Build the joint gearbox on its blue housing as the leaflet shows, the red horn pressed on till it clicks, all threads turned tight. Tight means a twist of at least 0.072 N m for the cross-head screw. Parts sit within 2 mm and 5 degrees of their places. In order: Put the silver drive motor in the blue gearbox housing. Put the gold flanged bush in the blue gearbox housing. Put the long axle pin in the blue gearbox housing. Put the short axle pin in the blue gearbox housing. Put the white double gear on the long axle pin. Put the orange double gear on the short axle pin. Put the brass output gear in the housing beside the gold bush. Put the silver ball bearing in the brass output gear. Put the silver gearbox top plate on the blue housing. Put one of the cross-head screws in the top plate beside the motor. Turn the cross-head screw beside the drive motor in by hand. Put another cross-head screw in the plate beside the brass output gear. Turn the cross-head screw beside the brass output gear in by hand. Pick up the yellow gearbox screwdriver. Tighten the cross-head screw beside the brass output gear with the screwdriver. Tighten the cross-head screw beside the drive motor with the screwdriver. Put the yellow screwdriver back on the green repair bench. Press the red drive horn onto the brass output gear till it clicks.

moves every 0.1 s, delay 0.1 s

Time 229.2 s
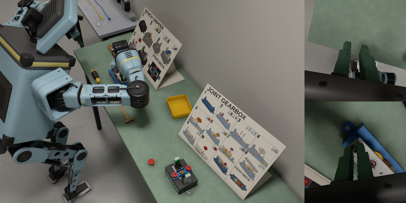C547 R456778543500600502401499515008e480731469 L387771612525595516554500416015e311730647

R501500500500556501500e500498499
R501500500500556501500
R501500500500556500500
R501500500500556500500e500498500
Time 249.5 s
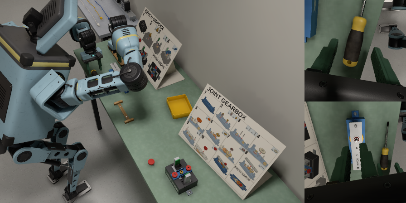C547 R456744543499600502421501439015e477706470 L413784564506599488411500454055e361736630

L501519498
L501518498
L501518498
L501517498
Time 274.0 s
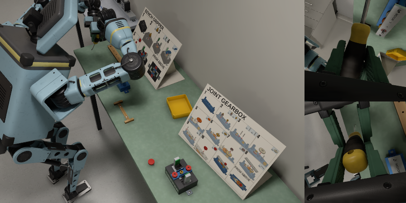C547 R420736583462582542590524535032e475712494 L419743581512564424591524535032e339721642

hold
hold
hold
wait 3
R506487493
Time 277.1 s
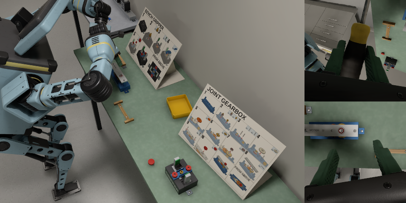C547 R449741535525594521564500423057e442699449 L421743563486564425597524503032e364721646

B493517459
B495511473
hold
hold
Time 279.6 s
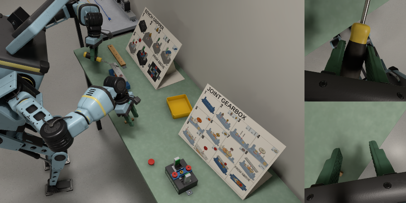C547 R476764457534593488466500406045e409717404 L415758561490595471469470410032e380725640

R521519450500519499500 L497521504508538485500
R521521452500518498500 L498532504508535486500
R520525457499515499500 L498544503507530488500
R516527468499510499500 L498551502504519492500
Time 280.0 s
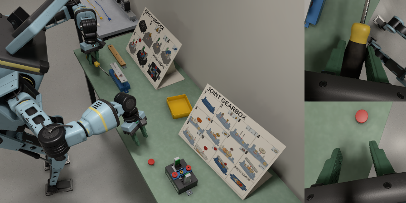C547 R486773436530593478441500419045e407721402 L414768563501599486421492439032e381727639

R512525482499505499500 L499551501501508496500
R506515492 L500544500500503499500
R502504498500500500500 L500534500e498516500
L500521500e499507500
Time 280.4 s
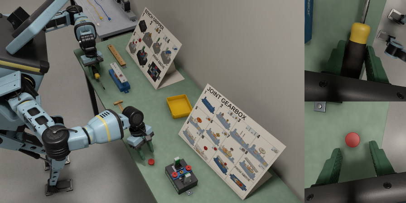C547 R491783426528593474433500426045e409724403 L413789563506599489411500454032e380738640

R500500501 L499511500
L500506500
L500506500
hold
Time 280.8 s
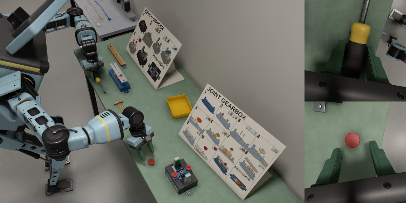C547 R491783426528593475433500426045e409725403 L413795563506599489411500455032e379741640

hold
L500501500500500500518
hold
L500500500
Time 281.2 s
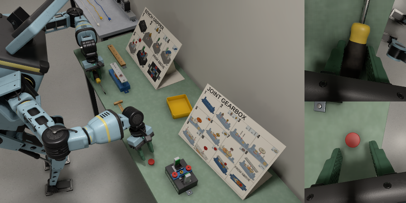C547 R491783426528593475433500425045e409725403 L413796563506599489411500455040e379741640

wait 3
L500500500
hold
hold
R504508499 L500487500
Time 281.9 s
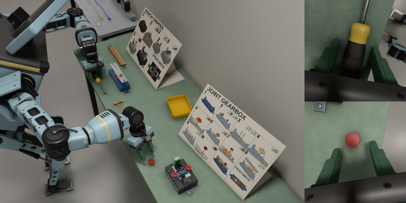C547 R491783426528593475433500425045e409725403 L413796563506599489411500455050e379741640

R508516497 L500474501500498500500
R508519496 L500467504499492499500
R506517496 L499468509498484497500
R505515496 L499471517498472495500
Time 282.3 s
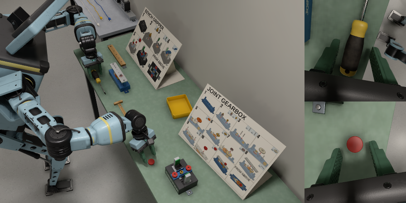C547 R494788425528593475433500425045e410726404 L413787564507599488413500450050e379737641

R504513497e505500504 L499476523497462495500
R502508498 L499480526495458494500
L498482526495458493500
L498484525496460494500e484489513
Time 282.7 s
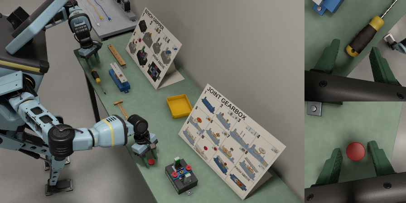C547 R495793424528593475433500425045e412726405 L412776572520597491449502414050e372732648

L498486522497464495500
L499492514498478497500
R501500500
hold
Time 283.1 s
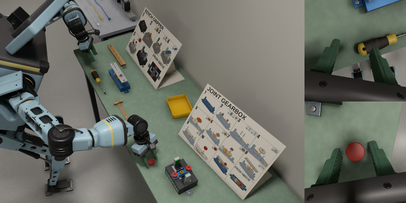C547 R495793424528593475433500425045e412727405 L412771581531595498495500400050e366729653

hold
R500500500500500500460
R500500500500500500460
R500500500500500500460
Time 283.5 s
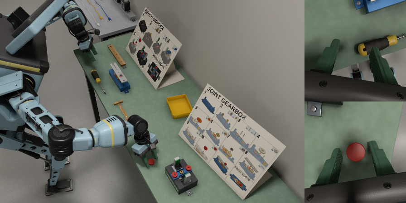C547 R495793424528593475433500425044e412727405 L412771581531595499496500400050e366729653

R500500500500500500470
R499498500
R497487503
R494475507
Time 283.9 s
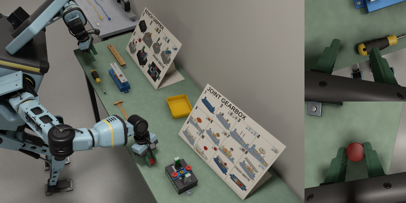C547 R495793424528593475433500425028e412727405 L412771581530595499495500400050e366729653

R489465516500498500500
R485462525500495500500
R482467535500491500500
R481476543500488501500
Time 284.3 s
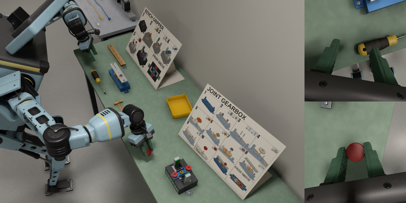C547 R491780430530592476436500423028e409723403 L412771581530595499495500400050e366729653

R482486548500485501500e504492505
R483493551501483500500e507491508
R483496552501482500500
R483497553501482501500
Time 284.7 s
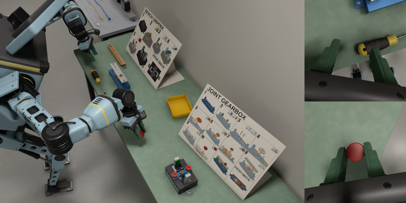C547 R483772450534592483454500411028e410720405 L412771581530595499495500400050e366729653

R483497553501482501500
R484497553501482500500
R483497552501482500500e515491520
R483497552500483500500
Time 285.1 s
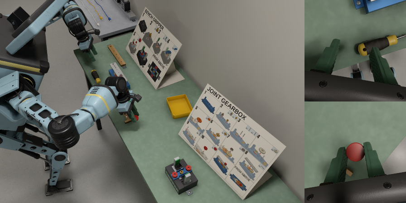C547 R475771473537593493479501402028e416718410 L412771581530595499495500400050e366729653

R483496553500483500500
R482498553501482500500
R482497552501482500500e515492526
R482497551501482501500e515491530
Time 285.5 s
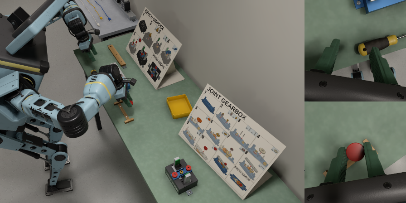C547 R468769496538592503505501400028e423715421 L412771581530595499495500400050e366729653

R482496552500482500500e515493532
R482497552500483500500e514494533
R482497553501483500500
R483497553501482500500
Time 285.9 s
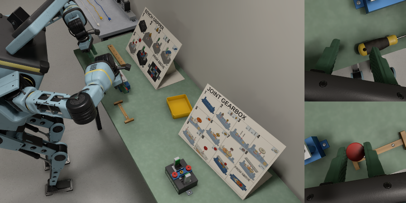C547 R459768518536593513531501405028e429712435 L412771581530595499495500400050e366729653

R482499552501482500500
R483501549501484500500e508498536
R486505538501487500500
R491509526500491500500
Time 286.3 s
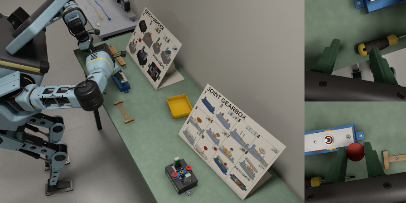C547 R452768540531592522554502416028e434711451 L412771581530595499495500400050e366729653

R496507512500495500500
R499502504
hold
hold
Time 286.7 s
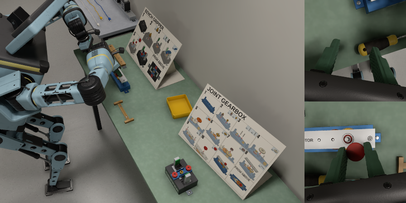C547 R449770547529592525562502421028e435712457 L412771581530595499495500400050e366729653

R503501507
R506502513
R506503515
R505504512
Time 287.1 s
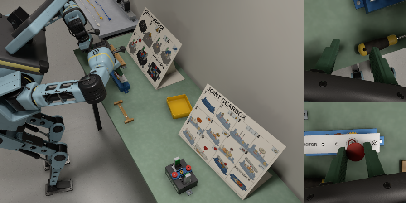C547 R450771551529593525561502421028e435713460 L412771581530595499495500400050e366729653

R503504507
R501504502
R500504500
R500505500
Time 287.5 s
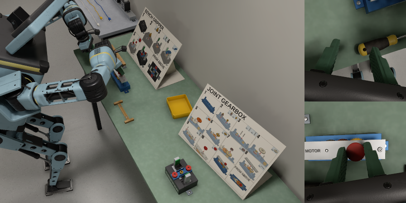C547 R452772553529592525561502421028e435714463 L412771581530595499495500400050e366729653

hold
R500501500
hold
hold
R500502500
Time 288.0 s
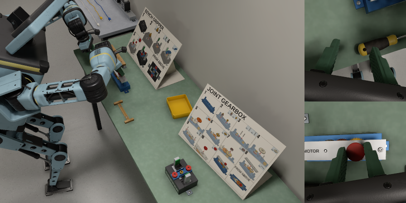C547 R452773553529592525561502421028e436715463 L412771581530595499495500400050e366729653

R500504500
R500505500
R500507500
R500509500
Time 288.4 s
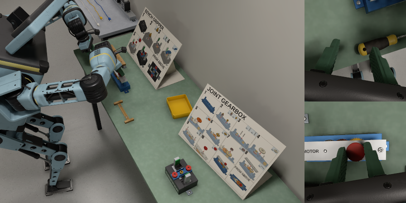C547 R452774553530592525561502421028e436715463 L411771581531595499495500400050e366729653

R501510500
R501511500
R501509501
R500505500
